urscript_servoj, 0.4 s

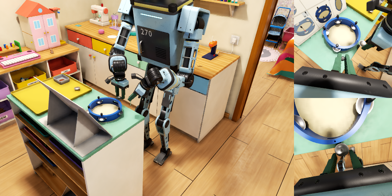R joints 43 -1 -48 84 24 -106 51, 410 3 825, 0 0 -100, 0 -100 0, 39. L joints 25 7 -4 105 43 -94 -49, 469 147 898, 28 -58 -76, -90 -43 -1, 11. Torso joints 505. Base. Camera 1280 901 1608, -66 -52 -54, -63 78 3
servoj([0.7454, -0.0122, -0.8465, 1.4699, 0.4169, -1.8414, 0.8830]) # right
rq_move(164) # right
servoj([0.4439, 0.1303, -0.0644, 1.8258, 0.7428, -1.6392, -0.8518]) # left
rq_move(229) # left
set_torso([0.505])
set_base([0.000, 0.000, 0.0000])

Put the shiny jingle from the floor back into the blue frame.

servoj([0.7511, -0.0407, -0.8569, 1.4269, 0.4052, -1.8174, 0.8857]) # right
rq_move(171) # right
rq_move(255) # left
set_base([0.000, 0.000, 0.0003])
